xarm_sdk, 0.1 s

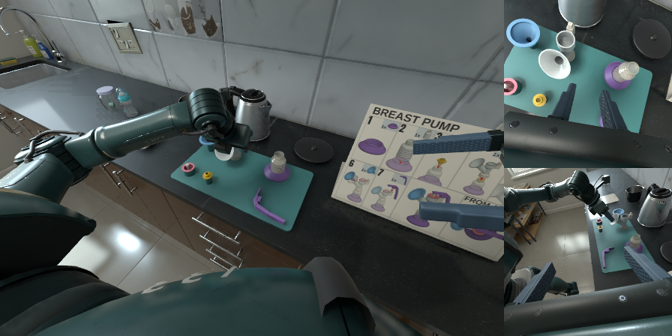R 336 -132 345, 12 88 -45, 99 -13 1, 110. L 499 205 173, 55 -1 -84, 0 -100 1, 38. Base. Head 19 46. Camera 106 26 529, 66 23 -72, 33 -95 0
right.set_servo_cartesian([336.1, -132.1, 345.5, 179.0, -63.1, 83.2])
right.set_gripper_position(850)
left.set_servo_cartesian([498.7, 205.4, 172.7, 179.0, -33.1, 0.4])
left.set_gripper_position(295)
base.move(0.0, 0.0, 0.0)
head.move(19.0, 45.9)

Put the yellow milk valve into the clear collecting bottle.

right.set_servo_cartesian([335.9, -131.9, 345.5, 178.9, -63.0, 83.2])
left.set_servo_cartesian([468.8, 252.2, 170.7, 179.6, -33.0, 0.1])
left.set_gripper_position(257)
base.move(-0.1, 0.1, 0.0)
